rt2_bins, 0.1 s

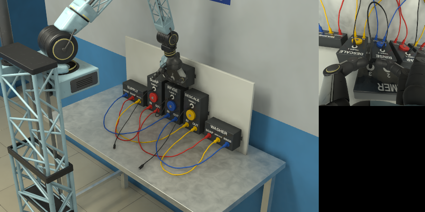R 693 -78 330, 24 2 -97, -10 99 0, 19, tips 0 -22 157, 30 122 159, 0 20 160, -30 124 157. Camera -899 -1564 1382, 62 62 -48, 71 -71 0

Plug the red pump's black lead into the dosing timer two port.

0 122 127 133 128 128 128 226 128 128 128 128 129 127 128 128 128 128 128 128
